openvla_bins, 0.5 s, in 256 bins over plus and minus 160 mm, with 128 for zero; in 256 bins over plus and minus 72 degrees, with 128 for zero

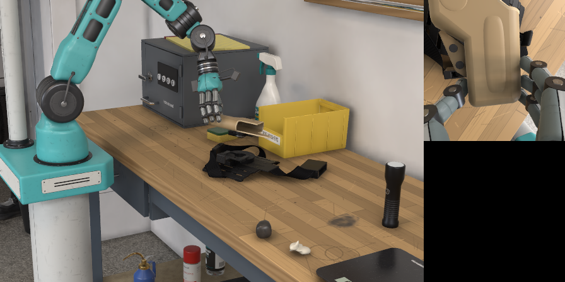R 11 -65 1976, 16 98 -9, -34 -3 -94, 49, tips 0 -32 121, 19 32 128, 0 31 123, -19 28 126. Camera 667, 1 -95 -30

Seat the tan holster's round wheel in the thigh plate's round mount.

125 144 138 141 153 133 80 128 128 128 128 128 128 128 128 128 128 128 128
